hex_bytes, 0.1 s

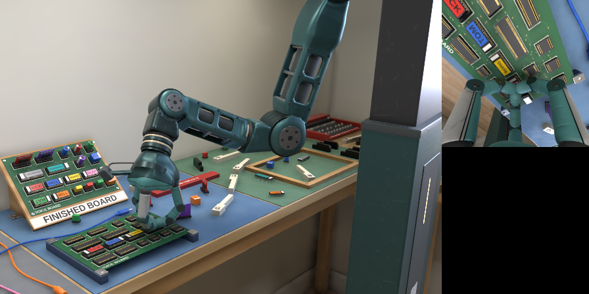R -125 444 925, -2 100 -1, 27 1 96, 0, tips 0 -7 136, 8 5 136, -7 4 136. Base. Camera 469, 1 28 96, 100 -2 0

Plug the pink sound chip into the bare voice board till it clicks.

8117F87C9800800800FFF8007FF7F18018037F28038047F3800800800
